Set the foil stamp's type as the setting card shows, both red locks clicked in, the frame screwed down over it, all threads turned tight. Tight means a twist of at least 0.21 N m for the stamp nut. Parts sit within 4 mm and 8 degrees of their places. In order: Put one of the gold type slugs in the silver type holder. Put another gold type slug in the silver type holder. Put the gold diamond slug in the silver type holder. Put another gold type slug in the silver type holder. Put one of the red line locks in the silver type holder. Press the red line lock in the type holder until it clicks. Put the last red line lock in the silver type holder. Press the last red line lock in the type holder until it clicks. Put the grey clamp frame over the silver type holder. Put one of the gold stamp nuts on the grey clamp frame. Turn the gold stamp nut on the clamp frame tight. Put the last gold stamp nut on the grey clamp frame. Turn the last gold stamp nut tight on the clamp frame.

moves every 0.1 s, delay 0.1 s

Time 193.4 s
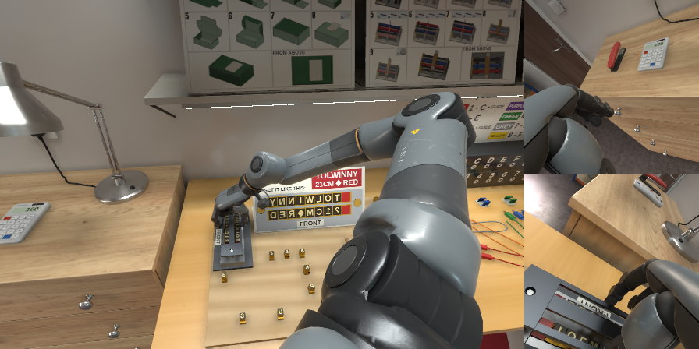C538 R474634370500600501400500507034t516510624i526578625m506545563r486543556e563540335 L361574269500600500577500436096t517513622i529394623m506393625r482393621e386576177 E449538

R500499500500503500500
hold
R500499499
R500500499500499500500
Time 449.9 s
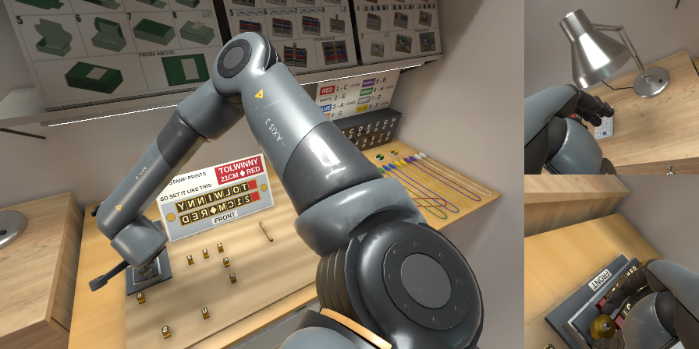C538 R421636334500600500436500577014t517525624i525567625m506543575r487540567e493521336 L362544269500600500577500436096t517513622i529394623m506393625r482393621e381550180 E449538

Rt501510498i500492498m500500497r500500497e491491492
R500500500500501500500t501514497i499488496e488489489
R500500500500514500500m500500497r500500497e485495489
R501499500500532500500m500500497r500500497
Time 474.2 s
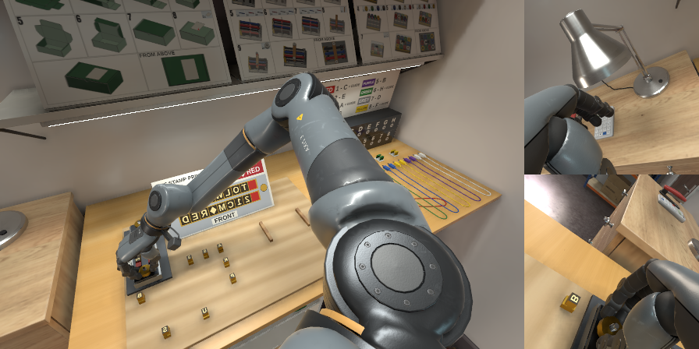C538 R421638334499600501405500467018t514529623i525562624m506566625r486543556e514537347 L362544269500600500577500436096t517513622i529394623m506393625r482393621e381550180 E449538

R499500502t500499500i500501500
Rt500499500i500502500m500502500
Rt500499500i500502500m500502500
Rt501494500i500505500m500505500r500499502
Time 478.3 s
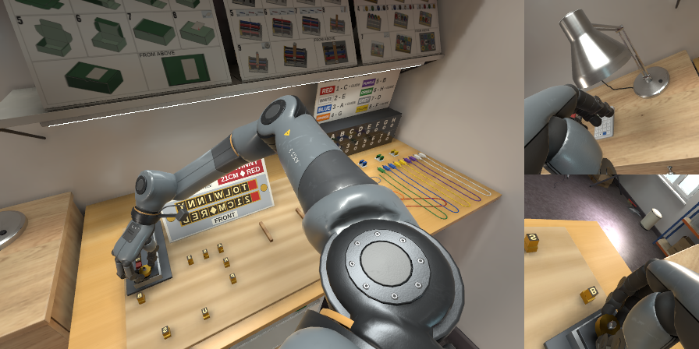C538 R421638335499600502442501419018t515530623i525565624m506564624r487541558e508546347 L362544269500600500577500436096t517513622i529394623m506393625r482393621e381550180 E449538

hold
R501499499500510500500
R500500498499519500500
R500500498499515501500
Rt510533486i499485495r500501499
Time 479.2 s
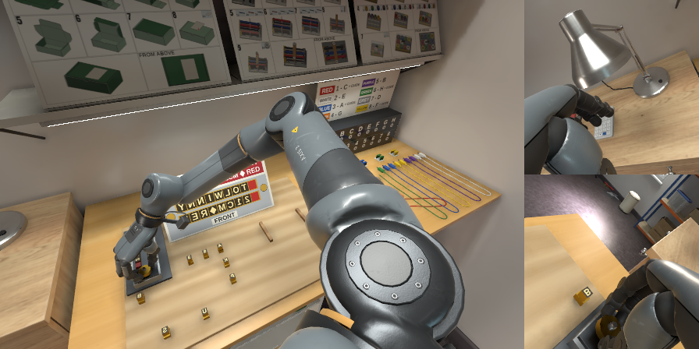C538 R421638334499600501428500431018t512529623i525564624m506564624r486543556e511545347 L362544269500600500577500436096t517513622i529394623m506393625r482393621e381550179 E449538

R500500499500514500500
hold
hold
hold
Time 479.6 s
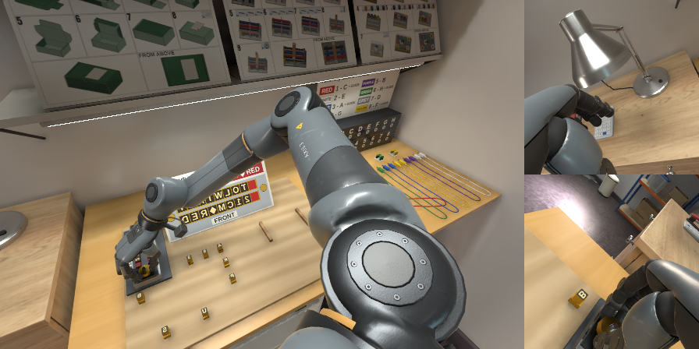C538 R421638334499600501417500444017t519530623i525562623m506565625r486543556e513543348 L361544269500600500577500436096t517513622i529394623m506393625r482393621e381550180 E449538

R500499501500508500500
R500499501500515500500
R499499501500512500500
hold
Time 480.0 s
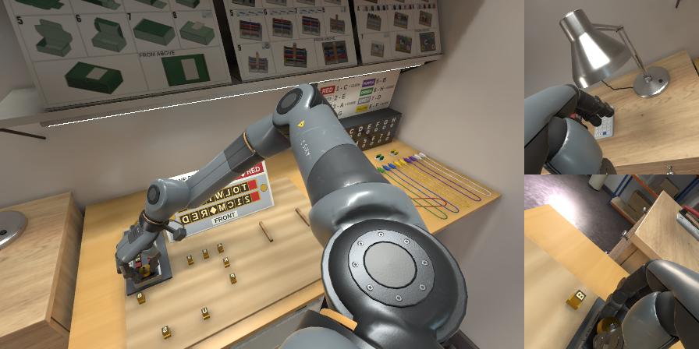C538 R422638334499600501412500453017t518530623i525562623m506566625r486543556e515541347 L362544269500600500577500436096t517513622i529394623m506393625r482393621e381550180 E449538

R499500502 L500500501
hold
R499499502501502500500t505533485i499489496m500480491
R499500502501508500500
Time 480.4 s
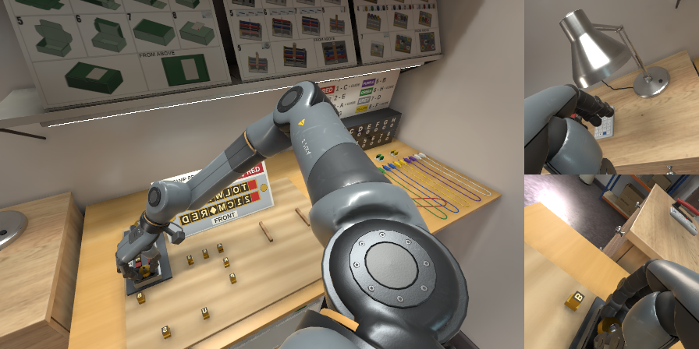C538 R421638334499600501410500456017t518530623i525562623m506566625r486543556e515540347 L362544269500600500577500436096t517513622i529394623m506393625r482393621e381550180 E449538

R499500502500513500500
R499499503500510500500
hold
hold
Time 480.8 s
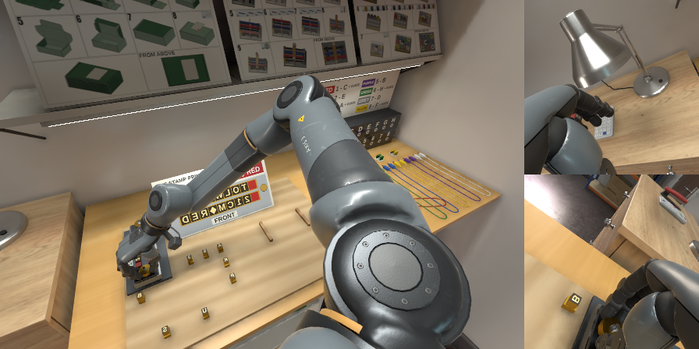C538 R421638334499600501406500467018t515530623i525561623m506567625r486543556e514538347 L362544269500600500577500436096t517513622i529394623m506393625r482393621e381550180 E449538

Rt506525490i499492497m500483493
Rt502509498i500497499m500494498
Rt500499500i500501500m500501500
Rt500499500i500502500
Rt500499500i500502500m500502500
R500500502t500499500i500502500m500502500
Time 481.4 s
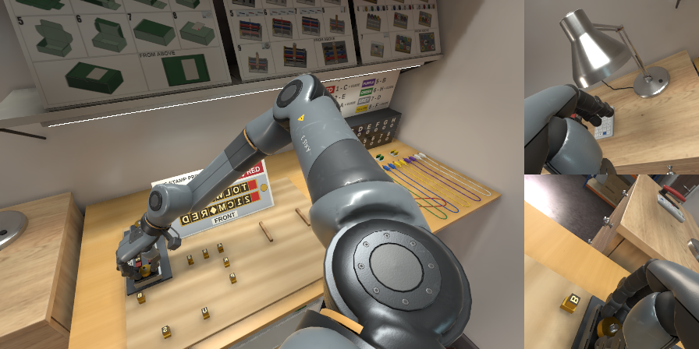C538 R421637334499600501405500468022t515527623i525564624m506568625r486543556e514537347 L362544269500600500577500436096t517513622i529394623m506393625r482393621e381550180 E449538

Rt500494500i500505500m500505500r500499502
Rt501493500i501507501m500503500r500499505
Rt501496500i501508501r500499505
Rt501499500i500504500m500499499r500499505
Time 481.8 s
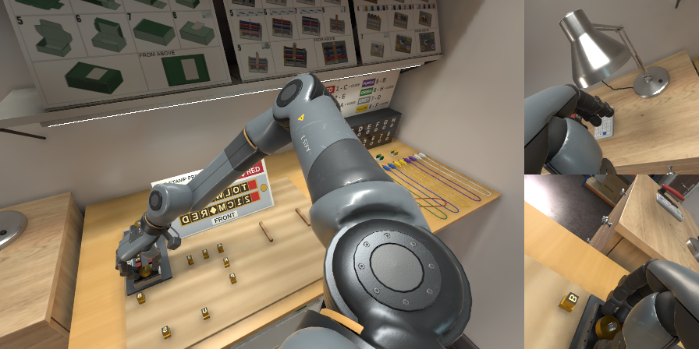C538 R421637334499600501405500468032t515523623i526569624m506572625r487542558e514537347 L362544269500600500577500436096t517513622i529394623m506393625r482393621e381550180 E449538

Rt501501500i500499500r500499505
Ri500498500r500499505
hold
hold
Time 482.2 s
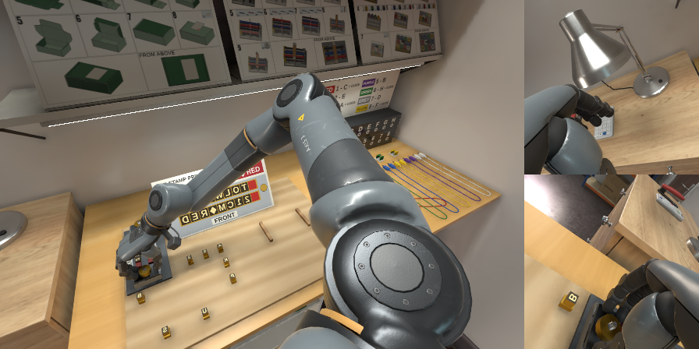C538 R421637334499600501405500468033t516522623i526572624m506571624r487541565e514537347 L362544269500600500577500436096t517513622i529394623m506393625r482393621e381550180 E449538

hold
R500491500500499500500t500497500i500503500m500504500
R500481499t500491500i501509500m500509500
R501473499500499500500t500486500i501514500m500514500
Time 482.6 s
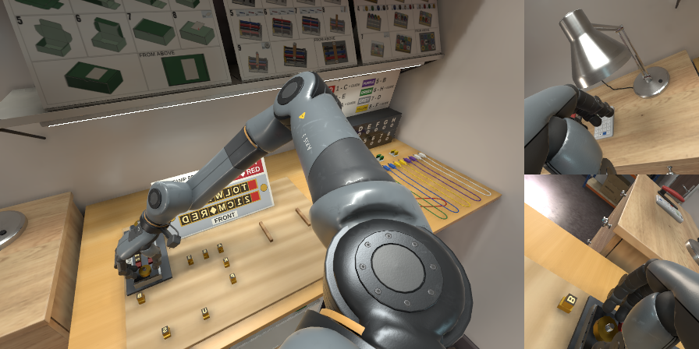C538 R421635334499600501405500467036t517521623i526573625m506573624r487541566e515536346 L362544269500600500577500436096t517513622i529394623m506393625r482393621e381550179 E449538

R503468499t500484500i501515500m500515500
R505465499
R508466498
R511467497
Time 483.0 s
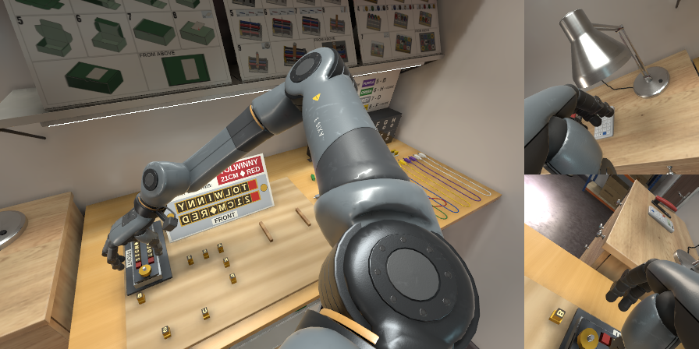C538 R423621334499600501406499467068t516504624i527589625m506589624r487541566e519527345 L362544269500600500577500436096t517513622i529394623m506393625r482393621e381550180 E449538

R513468497500501500500e523487495
R512474497e522495497
R510482498500501499500e517499498
R505490499
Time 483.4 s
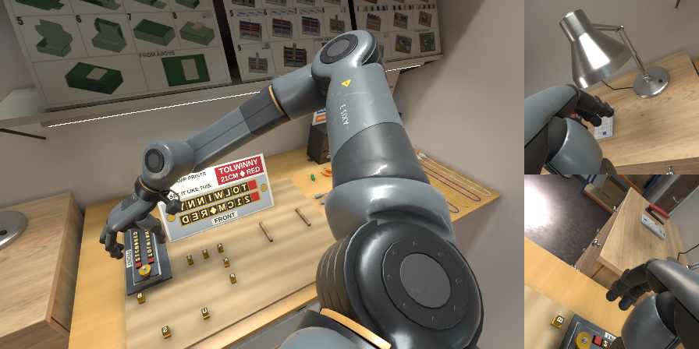C538 R428608333498600502405499468070t516503623i527590625m506590624r487541566e528522343 L362544269500600500577500436096t517513622i529394623m506393625r482393621e381550180 E449538

R501497500
hold
hold
hold
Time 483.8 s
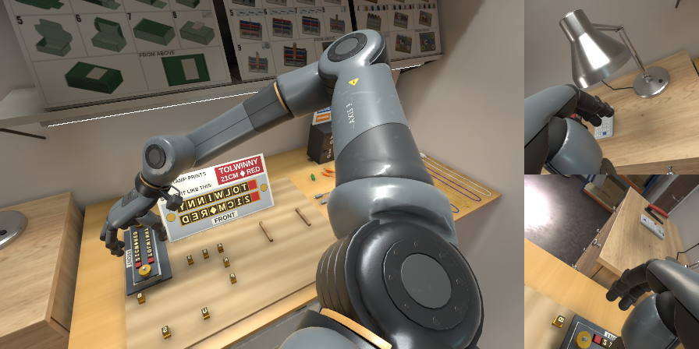C538 R429607332499600501405500468070t516503623i527590625m506590624r487541566e531521342 L362544269500600500577500436096t517513622i529394623m506393625r482393621e381550180 E449538

hold
hold
hold
hold
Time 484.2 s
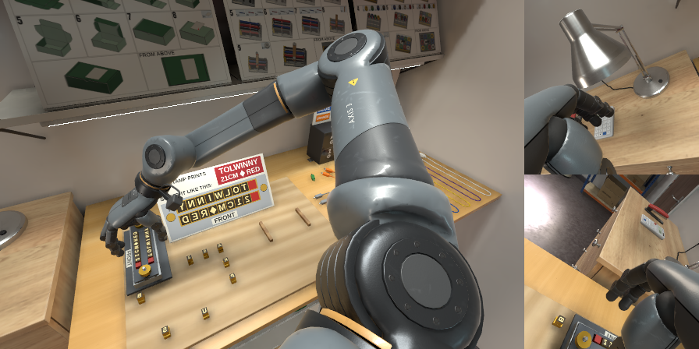C538 R429607332499600501405500468070t516503623i527590625m506590624r487541566e530521342 L362544269500600500577500436096t517513622i529394623m506393625r482393621e381550180 E449538

hold
hold
hold
hold
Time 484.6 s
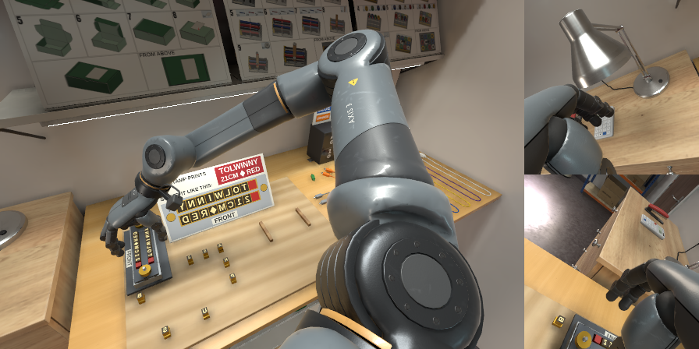C538 R429607332499600501405500468070t516503623i527590625m506590624r487541566e530521342 L362544269500600500577500436096t517513622i529394623m506393625r482393621e381550180 E449538

done
